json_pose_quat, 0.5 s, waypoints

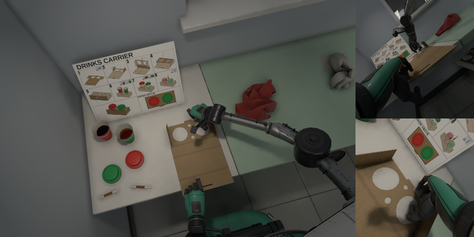R 625 63 3, -8 -3 -100, 91 41 -9, 31, tips 16 15 107, 16 79 107, 6 43 74, -10 40 66, -21 39 60. L 340 145 -7, 54 -12 -83, -81 17 -56, 30, tips 16 -16 107, 16 -78 108, 6 -44 74, -10 -40 66, -22 -39 60. Base. Camera 189 211 1035, 42 -6 -90, -25 -97 -5
{"right": {"position": [0.625, 0.063, 0.003], "rotation": [0.027, -0.542, -0.839, 0.035], "gripper": 0.031, "thumb": [0.016, 0.015, 0.107], "index": [0.016, 0.079, 0.107], "middle": [0.006, 0.043, 0.074], "ring": [-0.010, 0.040, 0.066], "little": [-0.021, 0.039, 0.060]}, "left": {"position": [0.340, 0.145, -0.007], "rotation": [0.182, -0.601, 0.744, -0.228], "gripper": 0.030, "thumb": [0.016, -0.016, 0.107], "index": [0.016, -0.078, 0.108], "middle": [0.006, -0.044, 0.074], "ring": [-0.010, -0.040, 0.066], "little": [-0.022, -0.039, 0.060]}, "base": [0.000, 0.000, 0.000]}

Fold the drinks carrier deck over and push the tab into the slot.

{"right": {"position": [0.623, 0.064, -0.004], "rotation": [0.030, -0.538, -0.841, 0.037], "gripper": 0.032}, "left": {"position": [0.347, 0.143, -0.023], "rotation": [0.180, -0.599, 0.746, -0.227], "gripper": 0.031, "thumb": [0.016, -0.015, 0.107], "middle": [0.006, -0.044, 0.075], "little": [-0.021, -0.039, 0.060]}}
